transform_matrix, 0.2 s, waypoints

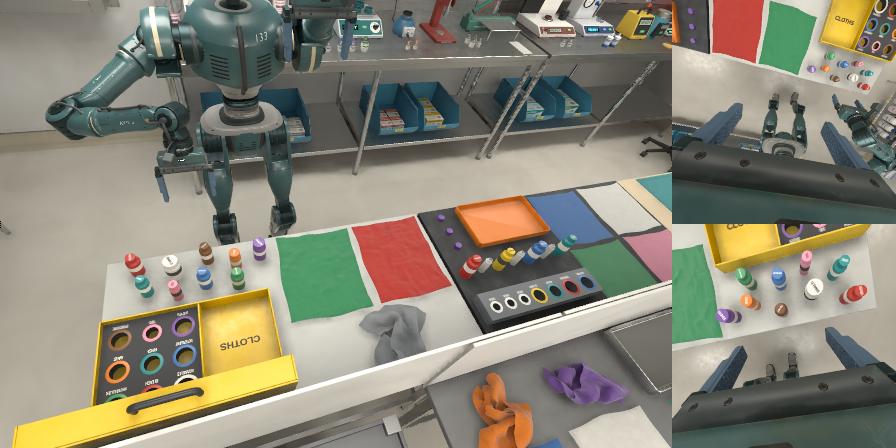R 442 -200 229, 34 0 -94, -1 -100 0, 110. L 475 116 621, 1 0 -100, 0 -100 0, 110. Base. Camera 1160 -107 961, -57 28 -77, 30 94 13
right matrix: 0.940 -0.006 0.342 0.442 -0.005 -1.000 -0.002 -0.200 0.342 0.000 -0.940 0.229; gripper: 0.110
left matrix: 1.000 0.001 0.005 0.475 0.001 -1.000 -0.001 0.116 0.005 0.001 -1.000 0.621; gripper: 0.110
base: 0.000 0.000 0.000

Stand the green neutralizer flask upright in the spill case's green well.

right matrix: 0.941 -0.006 0.338 0.445 -0.006 -1.000 -0.001 -0.200 0.338 -0.001 -0.941 0.227
left matrix: 1.000 0.002 0.001 0.480 0.002 -1.000 -0.001 0.115 0.001 0.001 -1.000 0.619
base: 0.034 -0.003 0.000
